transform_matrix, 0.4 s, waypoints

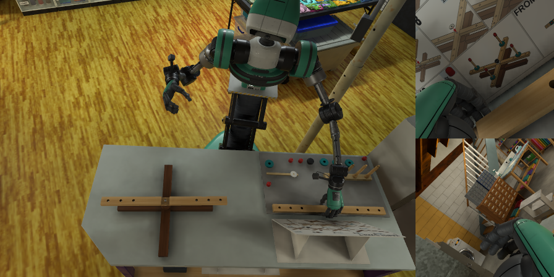R 440 -337 1250, 62 79 0, 79 -62 0, 55, tips 15 12 124, 21 81 126, 4 82 125, -12 82 122, -27 84 109. L 635 393 866, 0 1 -100, -99 -13 0, 34, tips 15 -22 124, 21 -71 125, 4 -70 125, -12 -69 121, -28 -71 109. Base. Camera 1213 -192 2077, -59 -2 -80, -13 99 8
right matrix: 0.005 0.788 0.616 0.440 0.000 -0.616 0.788 -0.337 1.000 -0.004 -0.004 1.250; gripper: 0.055; thumb: 0.015 0.012 0.124; index: 0.021 0.081 0.126; middle: 0.004 0.082 0.125; ring: -0.012 0.082 0.122; little: -0.027 0.084 0.109
left matrix: 0.132 -0.991 -0.001 0.635 -0.991 -0.132 0.006 0.393 -0.006 0.001 -1.000 0.866; gripper: 0.034; thumb: 0.015 -0.022 0.124; index: 0.021 -0.071 0.125; middle: 0.004 -0.070 0.125; ring: -0.012 -0.069 0.121; little: -0.028 -0.071 0.109
base: 0.000 0.000 0.000

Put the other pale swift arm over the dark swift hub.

right matrix: 0.004 0.787 0.616 0.440 0.001 -0.616 0.787 -0.337 1.000 -0.003 -0.003 1.250; thumb: 0.015 0.013 0.124; middle: 0.003 0.081 0.125; little: -0.028 0.084 0.110
left matrix: 0.125 -0.992 -0.002 0.635 -0.992 -0.125 0.000 0.393 -0.001 0.002 -1.000 0.867; gripper: 0.014; thumb: 0.020 -0.068 0.103; index: 0.020 -0.043 0.115; middle: 0.004 -0.055 0.119; ring: -0.012 -0.065 0.121; little: -0.028 -0.067 0.109
base: 0.000 0.000 0.001
